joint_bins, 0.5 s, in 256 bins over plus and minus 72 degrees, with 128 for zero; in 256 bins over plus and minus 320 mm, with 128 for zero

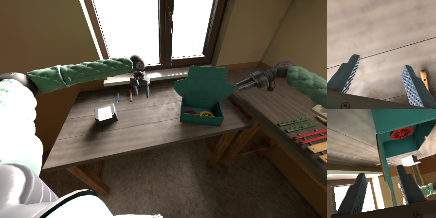R joints 74 47 -71 79 130 -76 -72, 887 -234 204, -13 81 -57, -99 -13 4, 46. L joints 81 62 -82 111 85 -91 49, 723 351 136, 0 0 -100, 0 100 0, 67. Torso joints 589. Base. Head 17 42. Camera 143 25 604, 70 22 -68, 29 -96 0

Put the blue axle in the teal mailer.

128 128 128 128 128 128 128 107 129 139 127 111 130 131 128 112 126 128 128 128 128 128
